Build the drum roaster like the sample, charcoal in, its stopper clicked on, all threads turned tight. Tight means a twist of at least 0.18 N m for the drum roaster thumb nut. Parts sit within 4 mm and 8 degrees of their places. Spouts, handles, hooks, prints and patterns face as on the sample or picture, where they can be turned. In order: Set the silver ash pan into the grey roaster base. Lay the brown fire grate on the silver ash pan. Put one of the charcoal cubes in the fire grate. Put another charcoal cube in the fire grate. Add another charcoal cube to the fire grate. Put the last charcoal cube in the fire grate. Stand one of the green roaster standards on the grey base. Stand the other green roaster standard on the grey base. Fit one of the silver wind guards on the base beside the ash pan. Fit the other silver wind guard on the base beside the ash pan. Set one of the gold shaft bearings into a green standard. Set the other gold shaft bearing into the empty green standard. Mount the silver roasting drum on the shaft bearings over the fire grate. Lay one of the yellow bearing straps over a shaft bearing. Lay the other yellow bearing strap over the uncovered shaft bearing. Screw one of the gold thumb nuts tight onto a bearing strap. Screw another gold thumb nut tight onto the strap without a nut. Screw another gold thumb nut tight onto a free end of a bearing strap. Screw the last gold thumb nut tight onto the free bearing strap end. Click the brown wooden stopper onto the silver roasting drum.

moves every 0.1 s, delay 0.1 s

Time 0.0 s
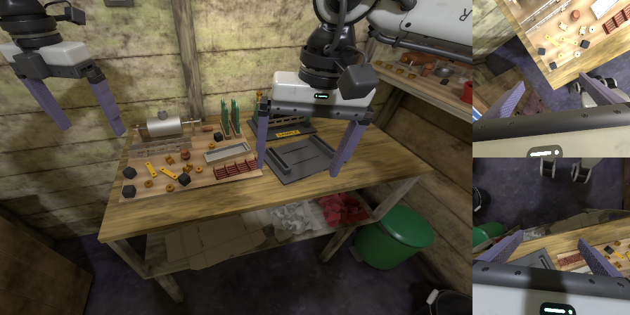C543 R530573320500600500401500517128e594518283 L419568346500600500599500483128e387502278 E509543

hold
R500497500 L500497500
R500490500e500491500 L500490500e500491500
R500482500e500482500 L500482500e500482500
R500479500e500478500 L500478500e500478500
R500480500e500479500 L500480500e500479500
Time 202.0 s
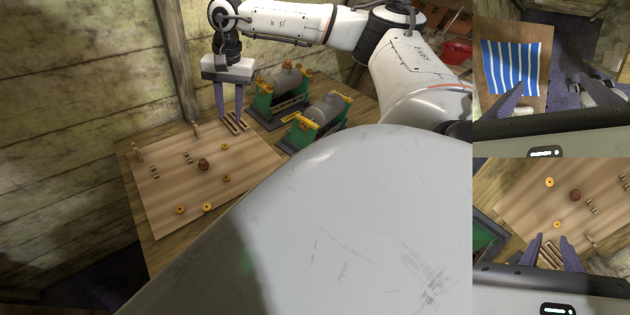C550 R495603372501600500404501526041e566536348 L360565231500600500570500572128e398499166 E454550

R490549497500498501500e492511502
R494543499
R498532500
R500520500
R500509500
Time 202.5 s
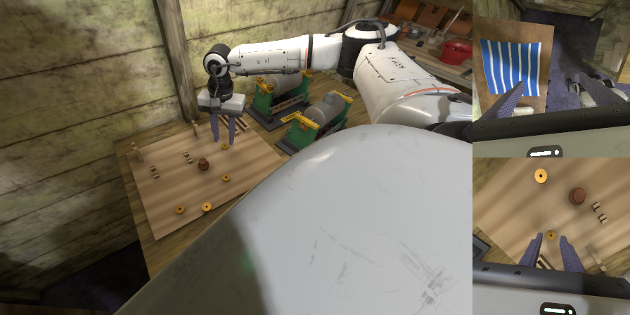C550 R491625371500600500403500524041e561542349 L360565231500600500570500572128e398499166 E454550

hold
hold
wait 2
R500506500e498498500 Le499496499
R500512500
R500514500
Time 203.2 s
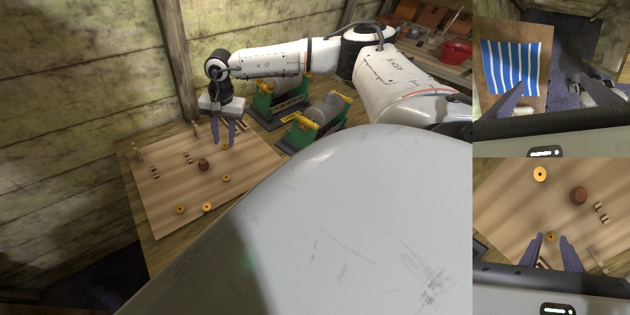C550 R491628371500600500403500524041e561544349 L360565231500600500570500572128e398500166 E454550

R500513500
R500507500
hold
hold
R500500500500499500478
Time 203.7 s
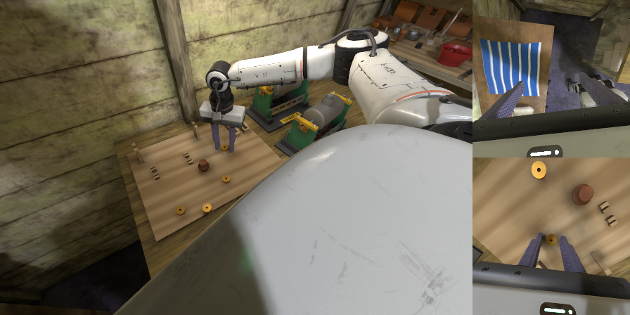C550 R491634371500600500403500524041e560546349 L360566231500600500570500572128e398500166 E454550

hold
hold
hold
hold
hold
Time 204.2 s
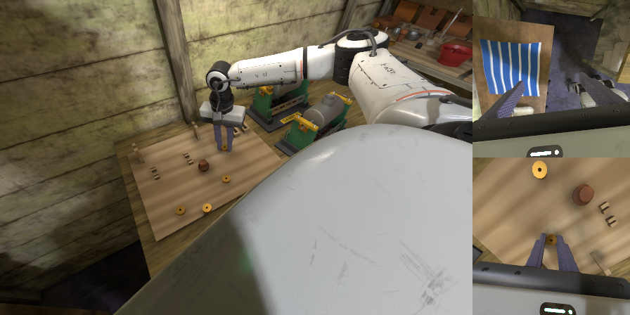C550 R491634371500600500403500523025e560546349 L360566231500600500570500572128e398500166 E454550

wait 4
R500493500
R501481500
R511471501500497500500
R525467501500492500500
R536467502500488500500
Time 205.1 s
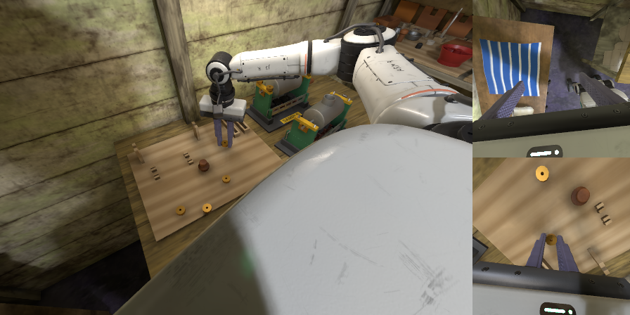C550 R493627371500600500402500521025e563544349 L360566231500600500570500572128e398500166 E454550

R541469502500486499500
R543471502499486499500
R543471503499486499500
R543471503500486500500
R542472502500485500500
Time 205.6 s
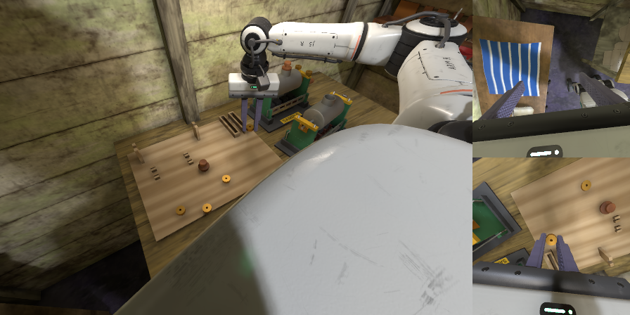C550 R514609373500600500400500496025e583539341 L360566231500600500570500572128e398500166 E454550

R542472502499485499500
R542472503500486499500
R542472503500486499500
R542472503500486499500
R537479502500488499500
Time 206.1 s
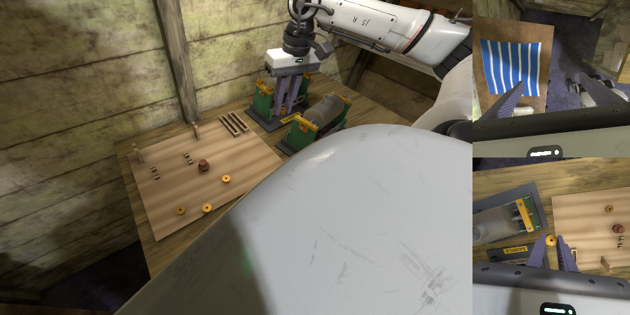C550 R537594374499600500405499469025e598538330 L360566231500600500570500572128e398500166 E454550

R527491502500491499500
R515499502500494499500
R506501501
hold
hold
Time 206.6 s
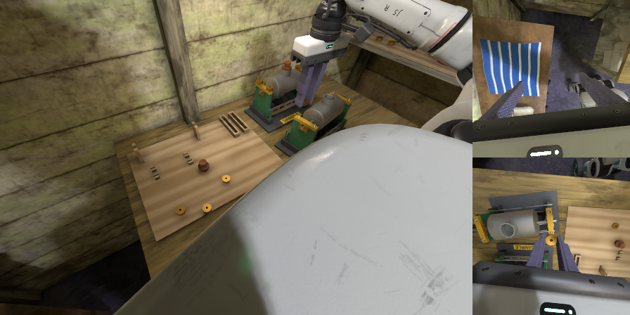C550 R550588375500600500410500455025e604539325 L360566231500600500570500572128e398500166 E454550

hold
hold
R500509500
R499518500
R499519501
R500516501
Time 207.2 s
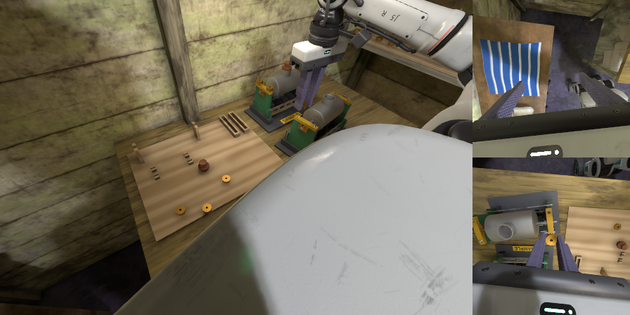C550 R550592375500600500410500456025e604539325 L360566231500600500570500572128e398500166 E454550

R500511500
R500507500500501500500
R500506500
R500505500
R500503500
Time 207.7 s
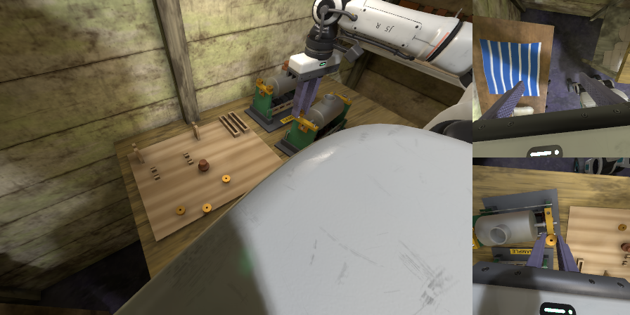C550 R550598375500600500410500456025e604539324 L360566231500600500570500572128e398500166 E454550

hold
hold
R500500500500522500507e500503500
R500500500500544500500
R500500500500552500500
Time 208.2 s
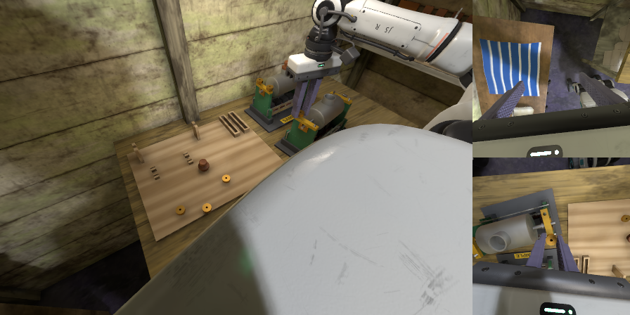C550 R550598375500600500403500478025e604539324 L360566231500600500570500572128e398499166 E454550

R500500500500552501500
R500500500500553500500
R499500500500553500500
R499500500500552500500e500503500 Le499500500
R500500501500552500500
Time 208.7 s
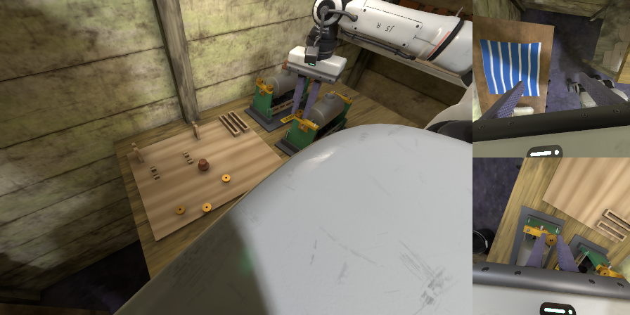C550 R550598375500600500428500569025e605539324 L360565231500600500570500572128e398500166 E454550

R500500501500553500500
R499500500500553500500
R499500500500553500500
R499500501500553500500
R499500501500553500500
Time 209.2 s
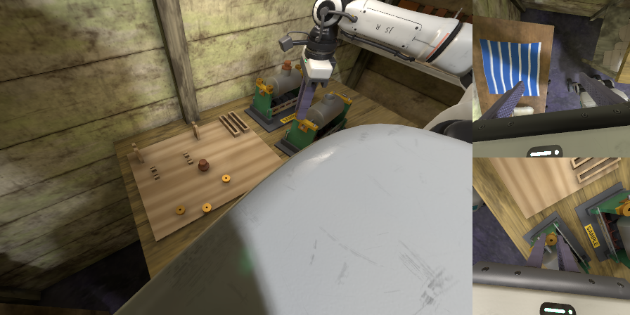C550 R550599375500600500519500598025e605539324 L360566231500600500570500572128e398500166 E454550

R499500501501553500500
R499500501501553500500e500503500 Le499500500
R499500501500553500500
R499500501500553500500
R499500501501552500500
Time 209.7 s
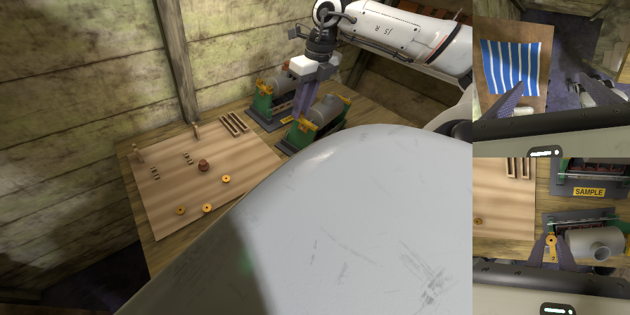C550 R550599375500600499593500537025e604540324 L360566231500600500570500572128e398500166 E454550

R500500501501552500500
R500500501500553500500
R500500501500553500500
R499500501500553499500
R499500501500553499500e499502502
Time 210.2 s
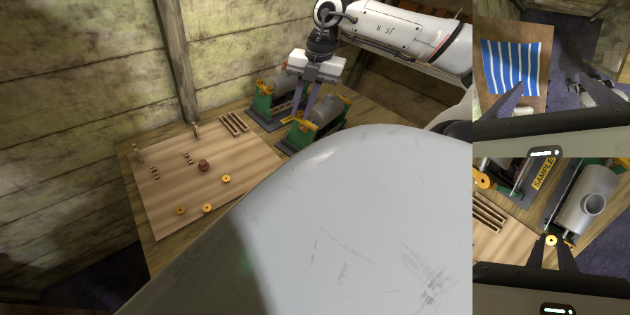C550 R550599375500600500582500443025e605539324 L360566231500600500570500572128e398500166 E454550

R500500501500553500500 Le501498501
R500500501500553500500e500501500
R500500501500553500500
R500499500500553499500
R500499500500549499500
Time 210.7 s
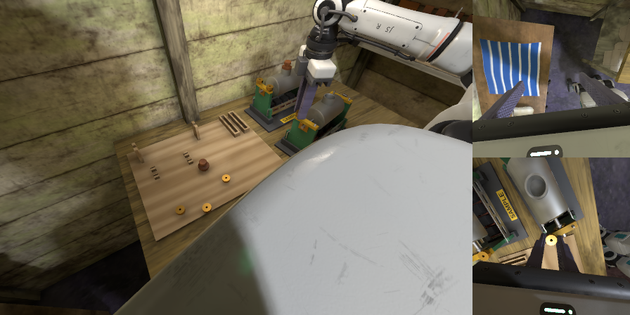C550 R550599375500600500496500400025e605539324 L360566231500600500570500572128e398500166 E454550

R500499500500530500500
R500499500500511500500
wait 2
R500500500500500500510
R500500500500500500508
hold
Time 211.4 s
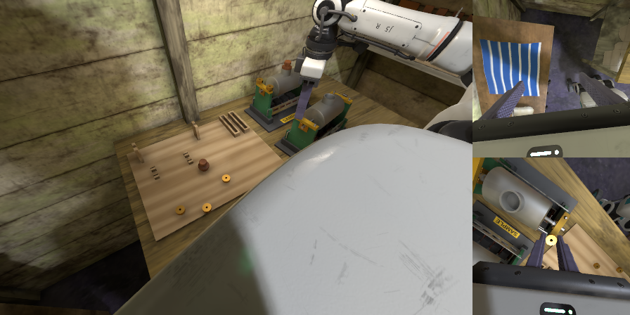C550 R550599375500600500460500409025e604539324 L360566231500600500570500572128e398500166 E454550

hold
hold
hold
R500500500500496500500
R500500500500478500500
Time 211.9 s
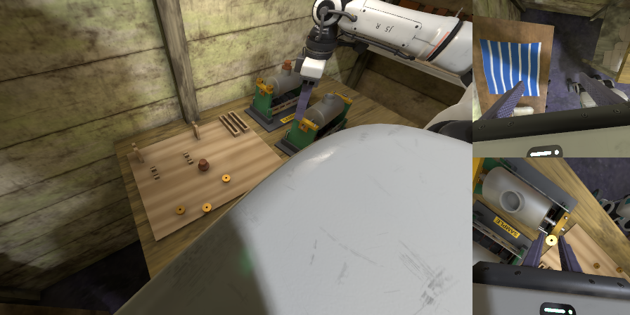C550 R550599375500600500460500408033e604539324 L360566231500600500570500572128e398500166 E454550

R500500500500459500500
R500500500500450500500
R499500500500449500500
R500500500500449500500
R500500500500448500500
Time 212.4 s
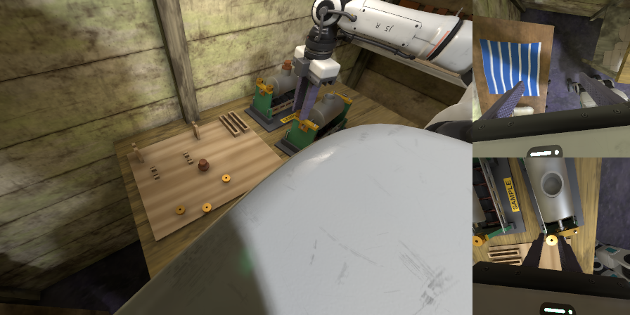C550 R550599375501600500538500407033e604538324 L360566231500600500570500572128e398500166 E454550

R500499500500448501500
R500500500500448501500e502502499
R501500500500449500500
R500500500500449500500
R499500500500448500500
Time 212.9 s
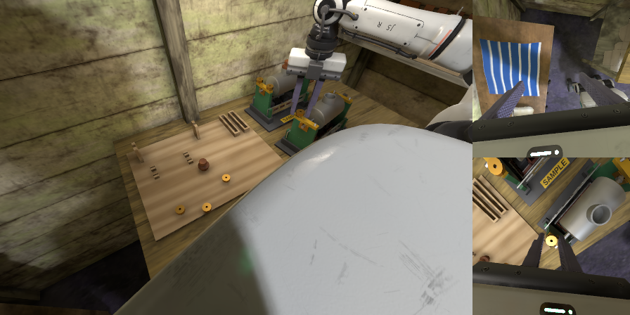C550 R550598375500600500598500479033e605538324 L360565231500600500570500572128e398499166 E454550

R500500500500448500500
R500500500500448500500
R500500500500449500500
R500500500500449500500e500503500 Le499500500
R500500500500448501500
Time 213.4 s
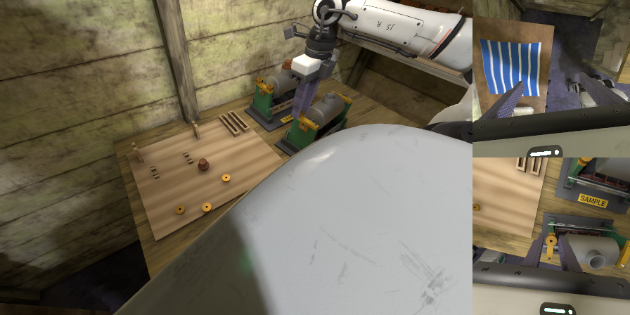C550 R550598375500600500572500569033e605537324 L360565231500600500570500572128e398500166 E454550

R500500500500448501500
R501500500500449500500
R500500500500449500500
R500500500500448500500
R500500500500448500500
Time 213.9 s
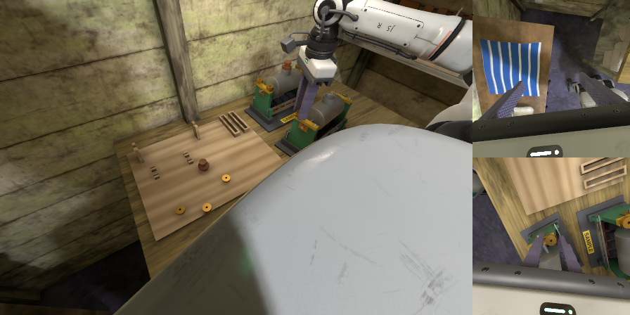C550 R550599375500600500483500599033e605538324 L360566231500600500570500572128e398500166 E454550

R500500500500448500500
R500500499500448500500e500502501
R500500500500449500500
R500500500500449500500
R500500500500448500500
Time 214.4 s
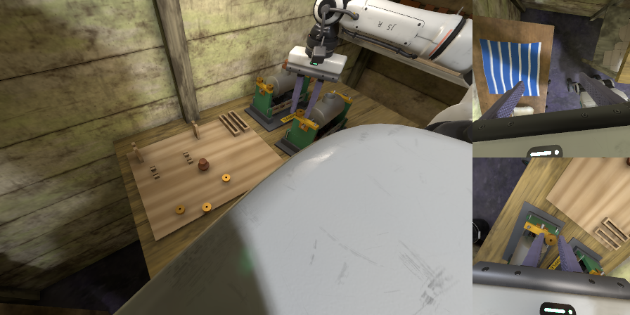C550 R550598375500600500409500541033e605538324 L360565231500600500570500572128e398500166 E454550

R500500500500448500500
R500500500500452500500
R500500500500470500500
hold
hold
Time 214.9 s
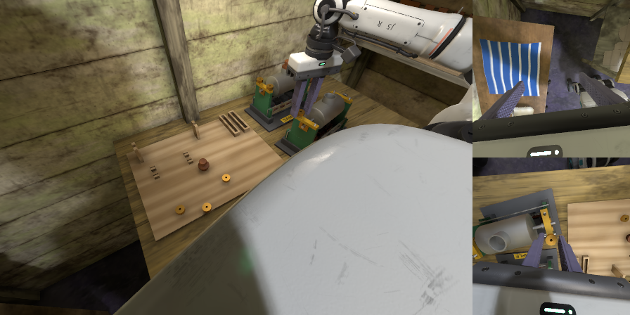C550 R550598375500600500406500467033e605537324 L360565231500600500570500572128e398500166 E454550

R500500500500500500488
hold
hold
hold
R500500500500504500500
R500500500500522500500
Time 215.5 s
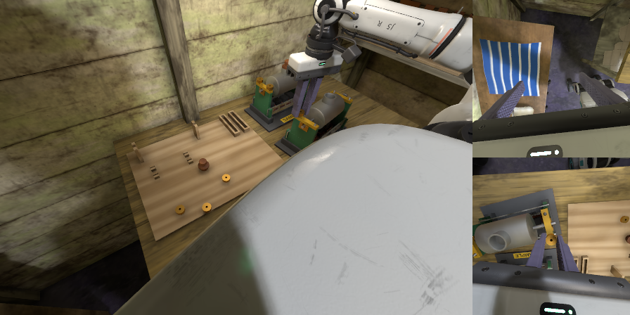C550 R550598375500600500405500468025e605537324 L360565231500600500570500572128e398500166 E454550

R500500500500541500500e500503501 Le499500500
R500500500500550500500
R500500500500551500500
R499500500500551500500
R499500500500552499500
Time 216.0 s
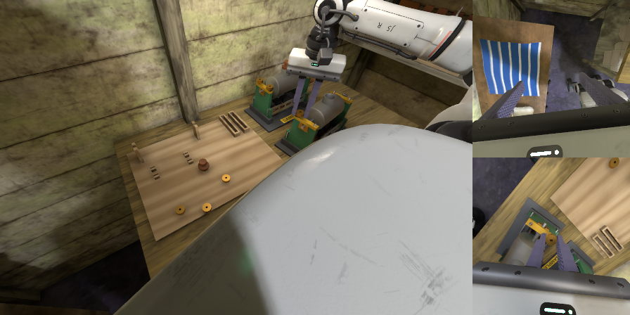C550 R550598375499600500411500545025e605538324 L360565231500600500570500572128e398500166 E454550

R499500500500552500500
R500500501500552500500
R500500501500552500500e500502501
R499500501500552500500
R499500501500551500500
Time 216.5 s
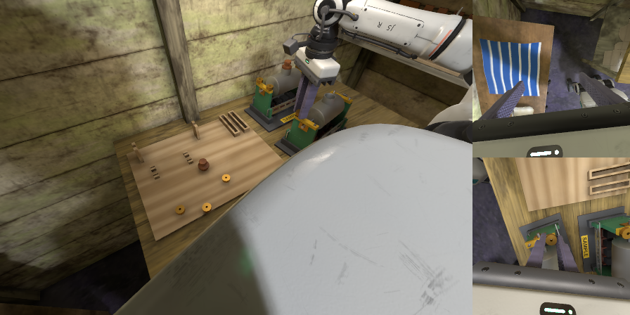C550 R550598375500600500488500599025e605538324 L360565231500600500570500572128e398500166 E454550

R499500501500551500500
R499500501500552500500
R499500501500552500500
R499500501500552500500
R499500501501552500500e500503500 Le499500500
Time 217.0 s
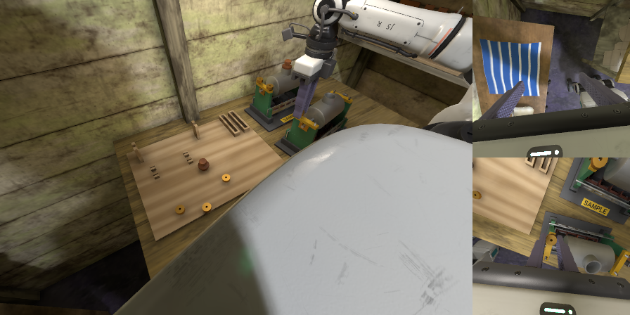C550 R550598375500600500575500566025e604537324 L360565231500600500570500572128e398500166 E454550

R499500501501552500500 Le501496500
R500500501500552500500
R500500501500551500500
R500500501501551500500
R499500501501552500500
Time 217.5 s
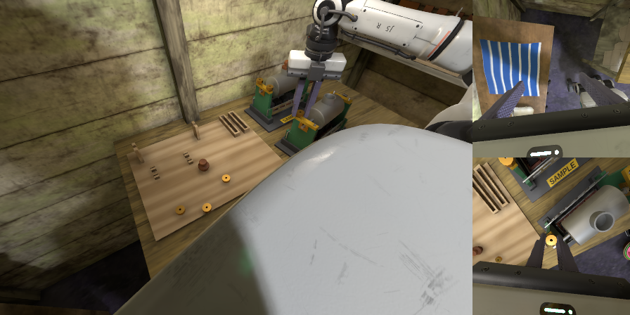C550 R550599375500600500597500475025e605538324 L360566231500600500570500572128e398500166 E454550

R500500501500552500500
R500499501500552500500e500502501
R500499501500552499500
R499499501500552499500
R499499500500552500500
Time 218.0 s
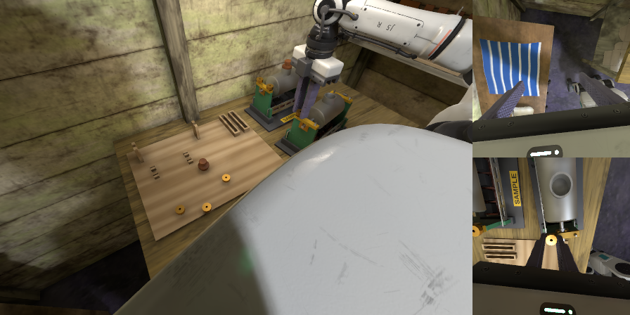C550 R550598375500600500533500406025e605538324 L360565231500600500570500572128e398499166 E454550

R500499500500551500500
R500499500500548500500
R500499500500530500500
R500499500500511500500
hold
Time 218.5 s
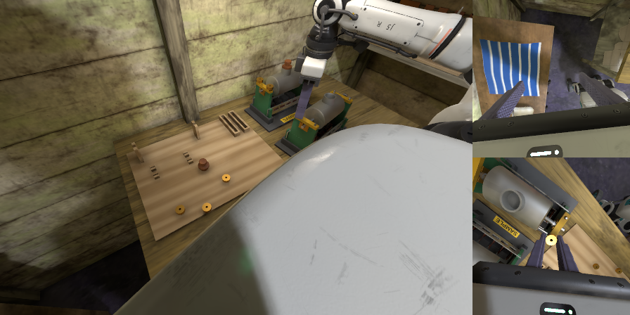C550 R550598375500600500460500408025e605537324 L360565231500600500570500572128e398499166 E454550

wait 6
R500499500500500500510
R500499500500500500509
hold
hold
hold
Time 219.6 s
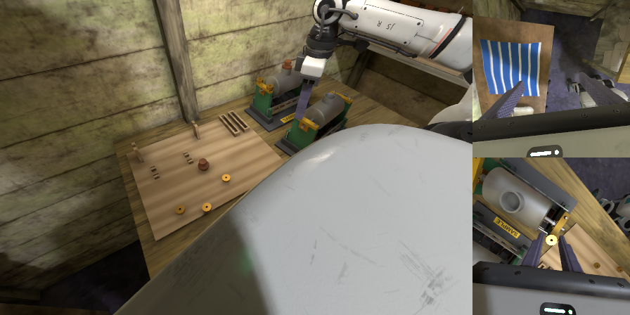C550 R550598375500600500459500409035e605537324 L360565231500600500570500572128e398499166 E454550

hold
R500500499500487500500
R500500499500466500500
R500500500500451500500
R500500500500446500500
R500500500500445500500
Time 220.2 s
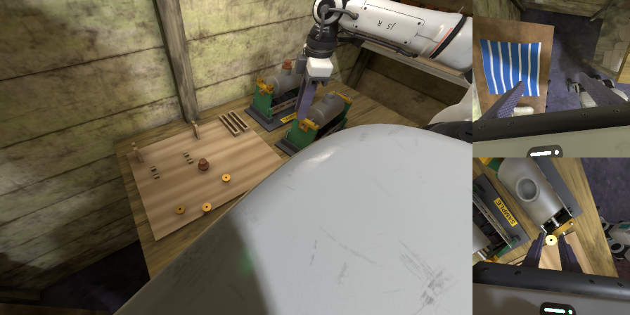C550 R550598375500600500502500400034e605537324 L360565231500600500570500572128e398499166 E454550

R500500500500446500500
R500500500500446500500
R500500500500445501500
R500500500500445501500e502503500
R500500500500446500500
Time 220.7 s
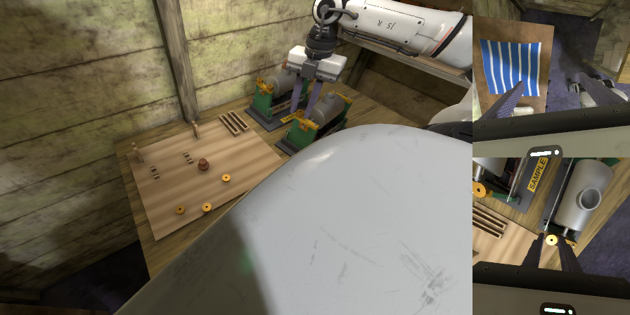C550 R550598375500600500587500450034e605536324 L360565231500600500570500572128e398499166 E454550

R500500501500446500500
R500500500500446500500
R500500500500445500500
R500500500500445500500
R500500500500446500500
